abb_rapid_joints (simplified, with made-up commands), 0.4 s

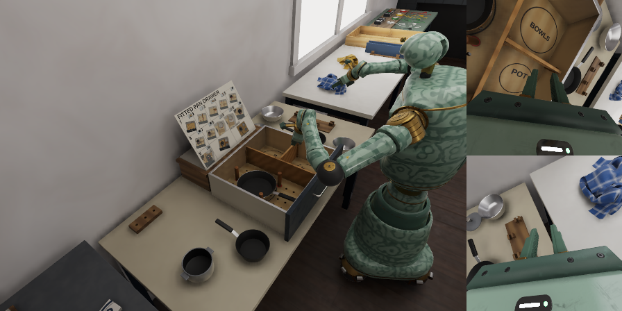R joints 56 71 -51 122 60 -86 -89, 551 -383 948, 70 -19 -69, -26 -97 0, 26. L joints 65 58 -54 118 95 -89 -81, 517 224 926, 37 -30 -88, 26 -88 41, 26. Torso joints 271. Base. Camera 31 1263 1768, 50 -59 -63, -80 -59 -8
T_ROB_R: MoveAbsJ [56.0,71.5,-50.8,122.5,60.1,-85.9,-88.6], v10, fine, tool0;
T_ROB_R: g_MoveTo 25.6;
T_ROB_L: MoveAbsJ [64.7,58.1,-54.1,118.1,95.1,-88.5,-81.5], v10, fine, tool0;
T_ROB_L: g_MoveTo 25.8;
Set_torso [270.9];
Set_base [0.0,0.0,0.0];

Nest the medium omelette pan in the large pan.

T_ROB_R: MoveAbsJ [56.0,71.5,-50.8,122.4,60.1,-85.8,-88.6], v10, fine, tool0;
T_ROB_L: MoveAbsJ [66.9,52.2,-54.7,112.1,103.3,-91.0,-99.0], v100, fine, tool0;
Set_base [0.1,-0.2,0.0];
